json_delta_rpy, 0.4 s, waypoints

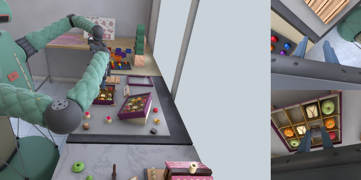R 647 17 895, 0 0 -100, 1 100 0, 26. L 579 306 960, 0 0 -100, -86 -51 0, 40. Base. Camera 745 -923 1428, 10 86 -50, 99 -6 9

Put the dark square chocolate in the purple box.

{"right": {"position": {"x": 0.9, "y": 0.3, "z": -11.1}, "rotation": {"roll": 0.1, "pitch": 0.0, "yaw": 0.0}}, "left": {"position": {"x": 0.2, "y": 0.5, "z": -0.3}, "rotation": {"roll": -0.1, "pitch": 0.0, "yaw": 0.0}}}
